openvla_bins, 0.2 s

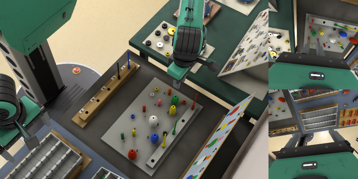R -262 124 791, 1 53 85, -61 68 -41, 110. L 150 -26 1056, 1 52 85, -61 68 -41, 23. Base. Camera 1797, -2 -53 -85

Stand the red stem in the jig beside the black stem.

128 128 128 128 128 128 255 155 140 123 128 128 128 53 128 128 128
